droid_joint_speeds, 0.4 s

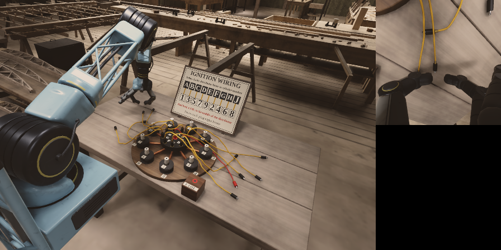R joints -6 66 29 67 -26 54 -86, 838 327 939, -4 8 -100, -52 85 9, 23, tips 0 -24 158, 30 125 157, 0 22 160, -30 123 158. Torso joints 645. Base. Camera -121 -454 1621, 75 35 -56, 46 -88 6

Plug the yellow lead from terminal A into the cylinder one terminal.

[-0.01, 0.05, -0.01, -0.02, -0.01, -0.03, 0.00, 0.84, 0.000, 0.000, 0.000, 0.000, 0.000, 0.000, 0.000, 0.000, 0.000, 0.000, 0.000, 0.000, 0.000, 0.000, 0.000, 0.000]
